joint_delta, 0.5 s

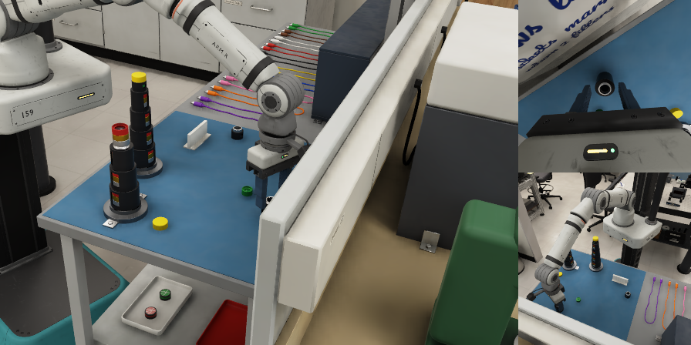R joints -14 64 57 0 59 18, 754 168 57, 0 0 -100, -7 -100 0, 51. Torso joints 544. Base. Camera 1400 -607 732, -56 64 -52, 72 69 6

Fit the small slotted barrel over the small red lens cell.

R500524496500480500500 B500500500
